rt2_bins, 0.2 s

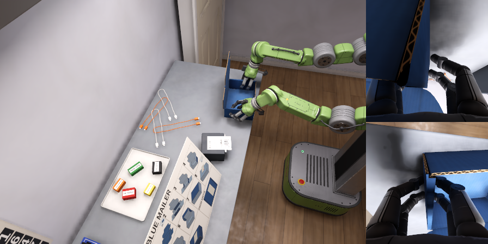R 646 -94 30, 20 13 -97, -12 99 10, 2, tips 18 -10 146, 18 9 146, -18 9 145, -18 -10 146. L 662 140 37, 64 -3 -77, -5 100 -8, 30, tips 18 14 145, 18 -32 146, -18 -23 146, -18 9 145. Base. Camera 579 966 1036, 27 -55 -79, -94 -32 -9

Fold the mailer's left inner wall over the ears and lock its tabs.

0 128 128 128 128 128 128 255 128 128 128 128 128 128 128 128 128 128 128 128 128 129 128 130 127 130 255 128 118 122 128 144 119 128 141 118 128 115 116 128 128 128
